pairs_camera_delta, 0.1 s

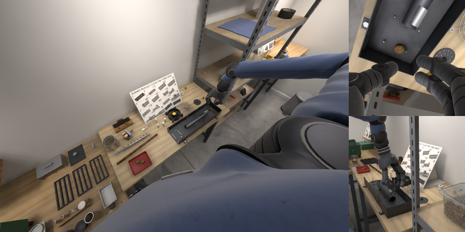R 328 -120 998, 2 33 94, -88 -43 17, 28, tips 0 -26 177, 15 25 178, -15 24 178. Base. Head -24 55. Camera 1727, 0 -57 -82

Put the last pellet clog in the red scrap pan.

position x=+21 y=+0 z=+29 rotation rx=+1.0 ry=+2.4 rz=+2.6 thumb thumb_x=+0 thumb_y=+0 thumb_z=+0 index index_x=+0 index_y=+0 index_z=+0 middle middle_x=+0 middle_y=+1 middle_z=+0 | base forward=+0 left=+0 turn_left=+0.0
